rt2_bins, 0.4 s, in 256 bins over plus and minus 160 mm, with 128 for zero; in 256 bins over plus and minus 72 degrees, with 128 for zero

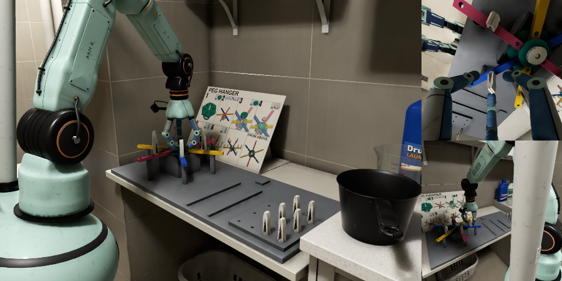R 392 107 144, 0 0 -100, 100 -2 0, 48, tips 0 -33 146, 27 16 146, -28 15 146. Base. Camera -288 -783 479, 65 71 -28, 73 -68 -2

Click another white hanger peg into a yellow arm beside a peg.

0 128 128 132 128 128 128 162 128 128 128 128 128 128 128 128 128 128 128 128
